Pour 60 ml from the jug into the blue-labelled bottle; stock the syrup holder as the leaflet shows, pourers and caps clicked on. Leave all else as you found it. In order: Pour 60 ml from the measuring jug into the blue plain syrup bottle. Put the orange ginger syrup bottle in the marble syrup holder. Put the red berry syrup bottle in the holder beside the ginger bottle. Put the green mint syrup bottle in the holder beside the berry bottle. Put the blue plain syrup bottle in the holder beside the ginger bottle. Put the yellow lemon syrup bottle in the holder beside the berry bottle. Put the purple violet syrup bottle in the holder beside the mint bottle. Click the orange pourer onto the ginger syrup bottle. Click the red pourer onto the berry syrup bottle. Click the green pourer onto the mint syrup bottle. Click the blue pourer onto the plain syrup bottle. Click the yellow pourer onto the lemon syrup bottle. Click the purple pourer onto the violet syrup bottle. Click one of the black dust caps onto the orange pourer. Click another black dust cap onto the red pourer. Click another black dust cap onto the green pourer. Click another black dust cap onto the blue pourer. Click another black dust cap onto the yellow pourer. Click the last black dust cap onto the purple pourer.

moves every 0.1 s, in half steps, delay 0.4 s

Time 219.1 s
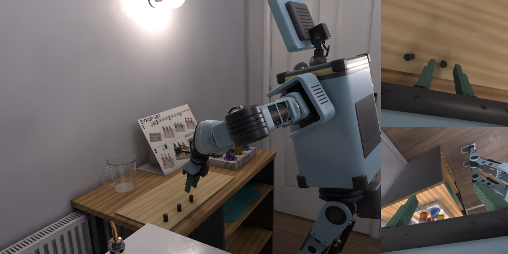C515 R642595686481597482569500427110e726559677 L495636529473595519557500582036e537554453

L501534502
L500526500
L500514500
hold
hold
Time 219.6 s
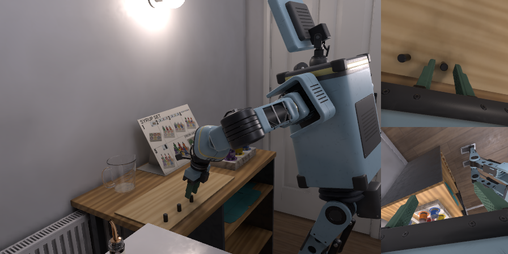C515 R642595686481597482569500427110e726559677 L495644529473595517556501583036e534557455

L500500500500500500464
hold
hold
hold
hold
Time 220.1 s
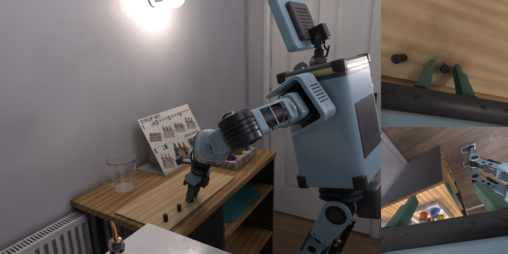C515 R642595686481597482569500427110e726559677 L495647529473595517556501583036e533558456

hold
L502472503
L508444511
L519428533
L532428558
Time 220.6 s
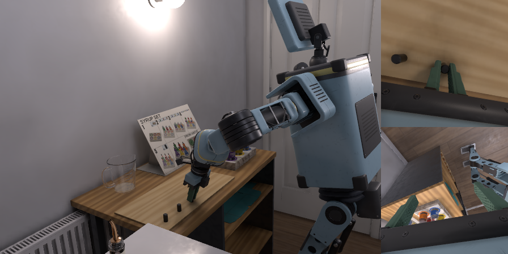C515 R642595686481597482569500427110e726559677 L495647529473595517556501583015e533558456

L541436574
L546448583
L549456588
L549462588e441528572
L550464592
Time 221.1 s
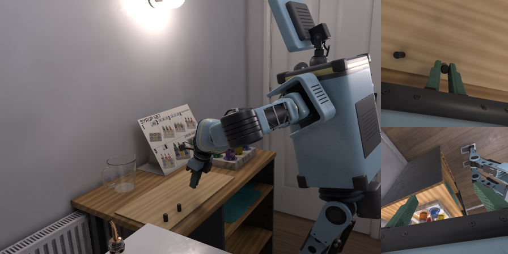C515 R643595685481597483569500427110e726559677 L499633536473595518556501583015e533557456

L550464592
L553470593
L551468591502500499500
L551468591
L553468593e471502627
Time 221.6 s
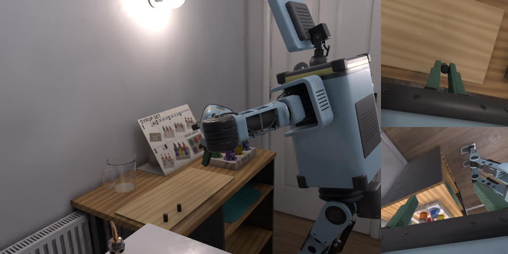C515 R642595685481597483569500427110e726559677 L512621560473595518556501583015e519564474

L551468591
L551468591
L551468591
L551466591e510472619
L551468591e517456611
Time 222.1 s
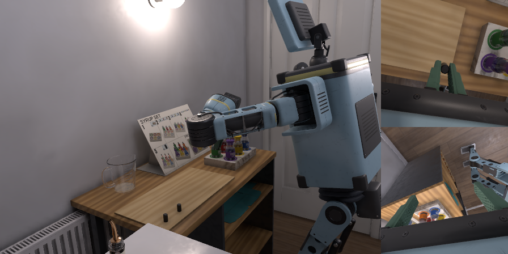C515 R642595686481597483569500427110e726559677 L526612585473595518556500583015e508569506

L553468593502502499500e525446606
L551468591e533446600
L551466591e541458597
L551470591e548474594
L551474594
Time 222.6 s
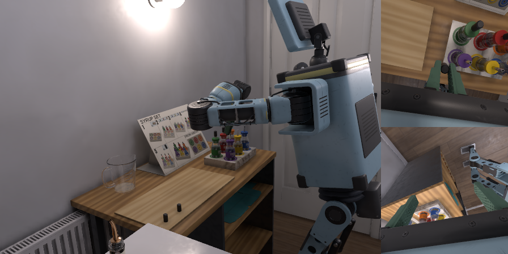C515 R642595686481597483569500427110e726559677 L541603610473595518556501583015e509563539

L551482594500500500500
L551494591
L546520583
L538544569
L522552541
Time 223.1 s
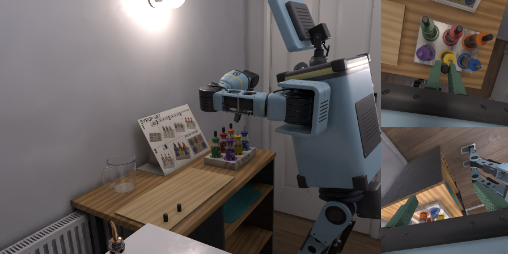C515 R642595686481597483569500427110e726559677 L554596632473595518556501583015e521553566

L506544515
L500528503
hold
hold
hold
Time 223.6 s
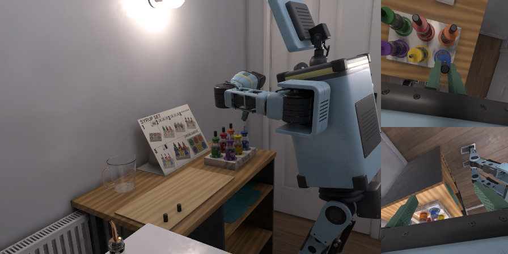C515 R643595686481597482569500427110e726559677 L566600654473595517556501583015e536555582

hold
L498506501
L498510501
L498512501499500498500
L498510501
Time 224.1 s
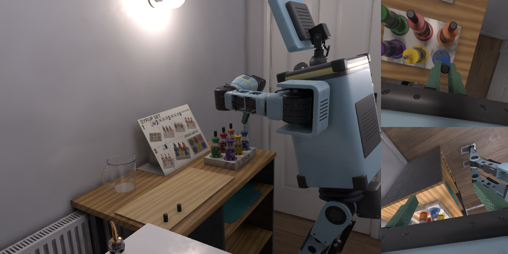C515 R642595686481597482569500427110e726559677 L566605655473595518556500583015e536558582

L500510500
L500512500
L500512500
L500512500
L500512500
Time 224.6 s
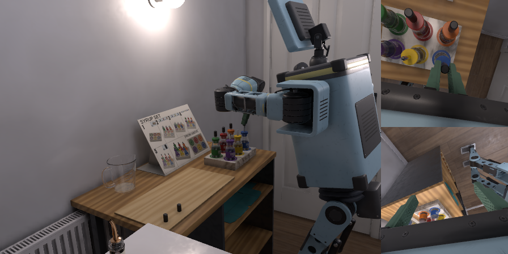C515 R642595686481597482569500427110e726559677 L566607655474595517556500583015e536559582

L500512500
L500510500
L500510500
L500512500
L500512500
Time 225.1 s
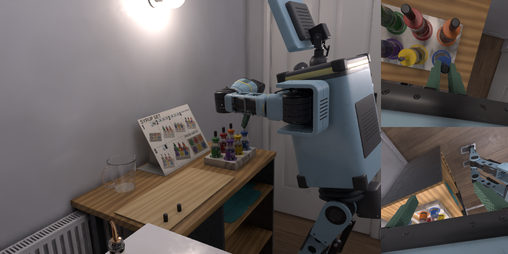C515 R642595686481597482569500427110e726559677 L566610655474595517556501583015e536561582

L500512500
L499516498
L499520498
L500524500
L498500501500500500500
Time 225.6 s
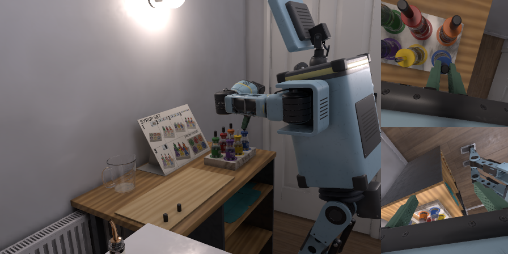C515 R642595686481597483569500427110e726559677 L566613655474595518556500583015e536562582

L498500501499500498500
hold
L500502500
hold
hold
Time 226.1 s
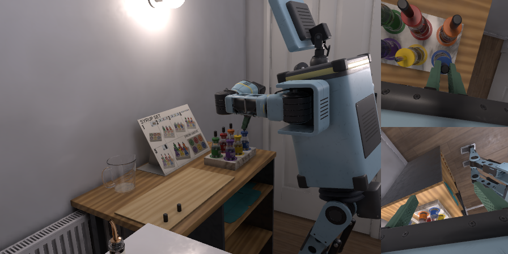C515 R643595685481597482569500427110e726559677 L566613655473595518556500583015e536562582

hold
L500502500500500500518
hold
hold
hold
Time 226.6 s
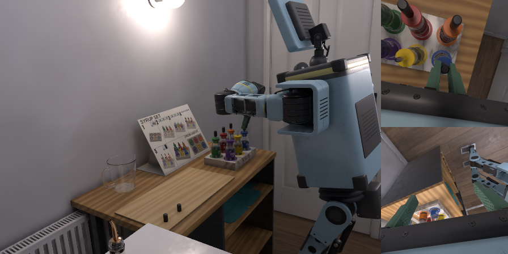C515 R643595685481597483569500427110e726559677 L566613655473595518556500583015e536562582

hold
hold
L500472500
L496442495500500500503
L484430472
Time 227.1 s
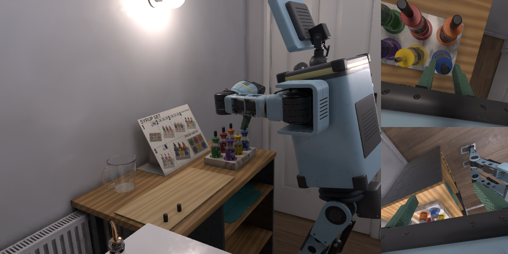C515 R642595686481597482569500427110e726559677 L566613655473595518556500583033e536562582

L469442444499496498500
L454466423499494498500
L446490408498494501500
L444510402498494501500
L445518404500494500500e442510411
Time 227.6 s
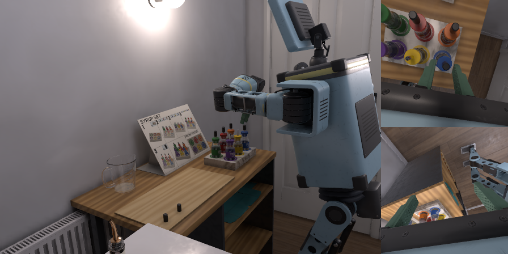C515 R643595686481597482569500427110e726559677 L565603652473595518556500583033e534558580

L446524406499494498500e447510407
L446526406497494500500
L445530404498494501500
L445526407500494500500
L446528406499494498500
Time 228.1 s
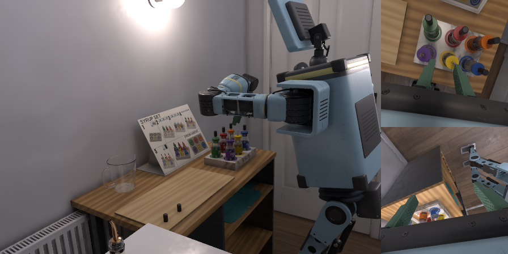C515 R642595686481597482569500427110e726559676 L551600629472595517552500585036e517558560

L446526406498494501500
L446526406498494501500
L447526407500494500500
L447526407500494500500
L447526407498494501500
